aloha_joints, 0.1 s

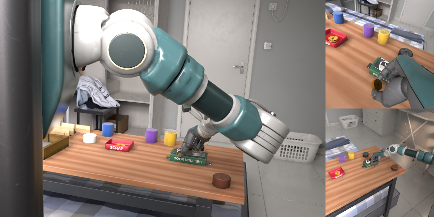R joints 14 58 -18 82 79 -41 11, 569 -374 56, 11 45 -89, 99 -17 3, 10, tips 15 30 124, 15 65 125, 7 44 68, -9 40 61, -21 40 55. Torso joints 715. Camera -478 -177 432, 97 -11 -20, -10 -99 6
[0.250, 1.015, -0.317, 1.432, 1.385, -0.722, 0.197, 0.10, 0.015, 0.030, 0.124, 0.015, 0.065, 0.125, 0.007, 0.044, 0.068, -0.009, 0.040, 0.061, -0.021, 0.040, 0.055, 0.715]

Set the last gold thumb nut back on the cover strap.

[0.312, 1.040, -0.351, 1.464, 1.342, -0.783, 0.131, 0.00, 0.017, 0.044, 0.120, 0.017, 0.052, 0.121, 0.007, 0.044, 0.065, -0.010, 0.040, 0.058, -0.021, 0.041, 0.053, 0.715]
